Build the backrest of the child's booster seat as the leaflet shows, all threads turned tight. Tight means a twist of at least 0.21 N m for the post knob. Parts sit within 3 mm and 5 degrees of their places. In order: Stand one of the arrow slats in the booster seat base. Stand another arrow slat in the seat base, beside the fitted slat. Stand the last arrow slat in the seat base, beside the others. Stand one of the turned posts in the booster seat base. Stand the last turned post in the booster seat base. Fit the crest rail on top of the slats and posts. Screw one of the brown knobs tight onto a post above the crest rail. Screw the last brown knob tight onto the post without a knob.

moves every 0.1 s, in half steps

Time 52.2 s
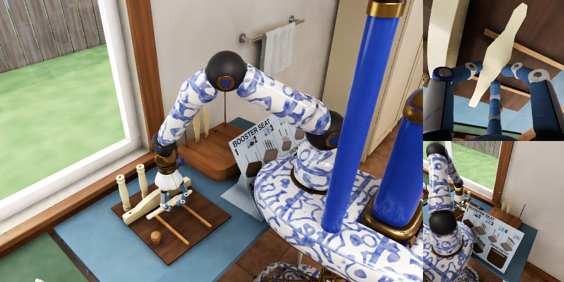C534 R462705461500600500561500421029t500473647i516513644m484513644e509579441

R500496500t500511496i499493499m501494499
hold
hold
R506480500488514504500
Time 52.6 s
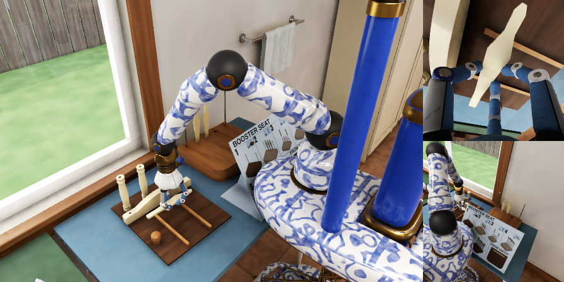C534 R462704461500600500561500421029t500473647i516513645m484513644e510579441

R513456498476530506500i499492498m501493499
R514428503475542506500
R511406504480548503500
R506394500485550501500e556442497
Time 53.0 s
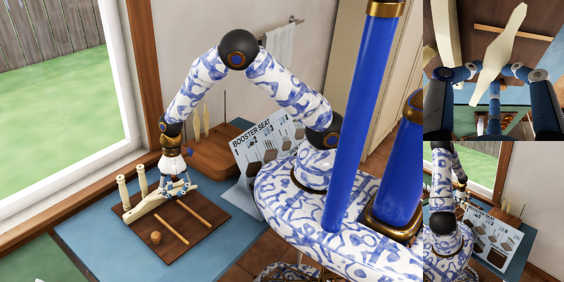C534 R464690461493599485536488407029t500473647i516513644m484512644e519568449

R500392494488548498500
R496392488491546495500
R497392486496544492500i500492499m500493499
R500392481502546490500
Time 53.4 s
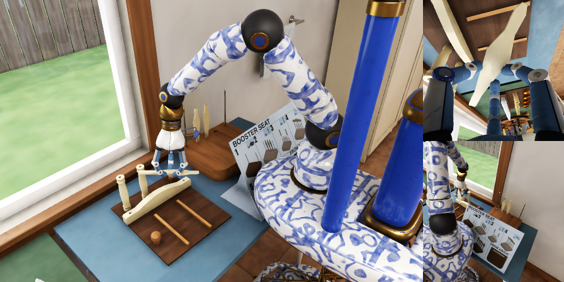C534 R464666459490598482501482402029t500473647i516513644m484512644e532557445

R504394478509548488500
R509396480517552489500e554474462
R512400485525558490500e552480461
R514414490532562494500e546484466
